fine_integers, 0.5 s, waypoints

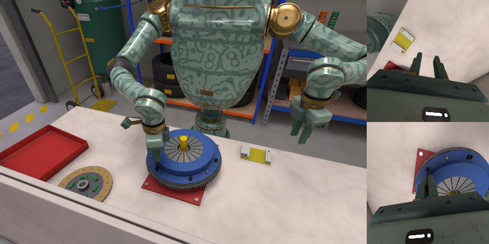R 504 -76 136, 0 0 -100, -90 -44 0, 6. L 340 349 209, 0 1 -100, 87 49 0, 30. Base. Camera 925 170 642, -75 -27 -60, -33 94 -1
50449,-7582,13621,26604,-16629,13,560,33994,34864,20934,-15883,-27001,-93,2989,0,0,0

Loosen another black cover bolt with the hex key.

49302,-1132,17152,26578,-16683,1,1,33983,34878,20959,-15889,-27011,-110,2989,-5,42,-6
